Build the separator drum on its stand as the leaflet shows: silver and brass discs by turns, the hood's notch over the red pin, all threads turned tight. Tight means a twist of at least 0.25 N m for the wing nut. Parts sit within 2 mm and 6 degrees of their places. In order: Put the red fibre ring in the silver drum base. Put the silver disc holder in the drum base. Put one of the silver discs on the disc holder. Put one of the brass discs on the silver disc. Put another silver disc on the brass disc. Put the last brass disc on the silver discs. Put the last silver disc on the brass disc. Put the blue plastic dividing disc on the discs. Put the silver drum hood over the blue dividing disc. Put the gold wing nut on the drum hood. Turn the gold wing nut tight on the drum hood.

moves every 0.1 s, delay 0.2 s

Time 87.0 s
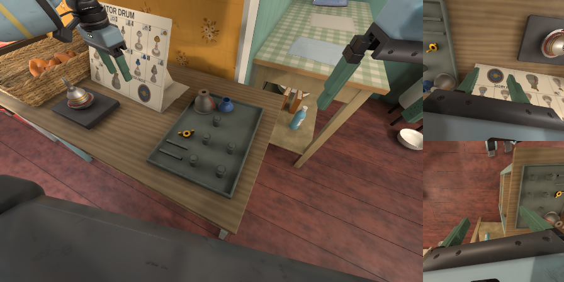C554 R559543296500600500403500523110e620504251 L440569364500600500417499556058e393526304

L553501494500496499500
L554502495500497500496e534495515
L554504497500497500500e537494514
L554507500500497499500
L553511502500497500500
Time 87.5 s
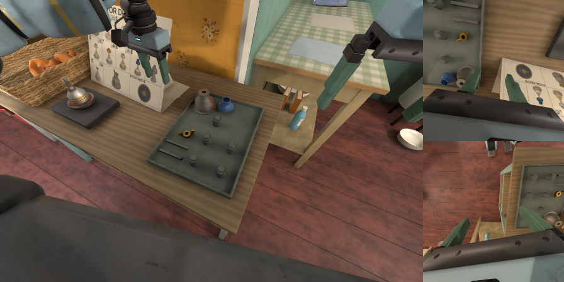C554 R559543296500600500403500523110e620504251 L466570361499600500414499551054e407525310

L552513505501497500497
L551515508501496500500
L550517510500496499500
L549519511500497499500e554508502
L546521512501497500497
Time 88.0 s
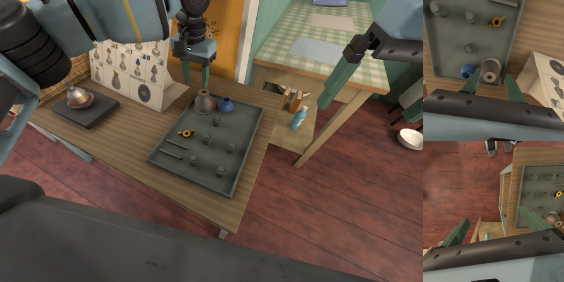C554 R559543296500600500403500523110e620504251 L497577363500600500411500545051e436528317

L544523512
L534524509501498500500
L518522505
L505516503
L500509502
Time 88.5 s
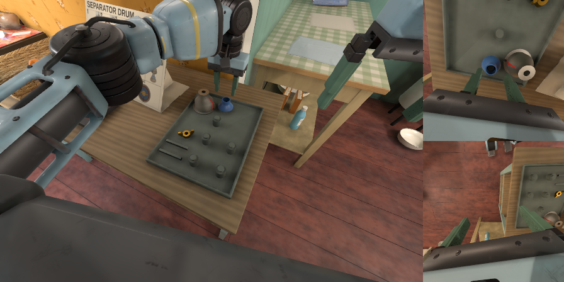C554 R559543296500600500403500523110e620504251 L516589368500600500409500541048e462535314

hold
L500500500
hold
hold
L501507500
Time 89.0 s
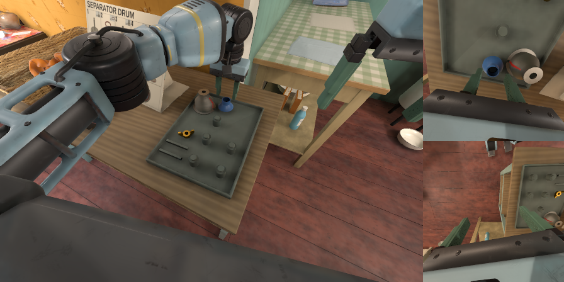C554 R559543296500600500403500523110e620504251 L517592368500600500409500541048e462536314

L502514499
L502517499
L501514500
L500508500
hold
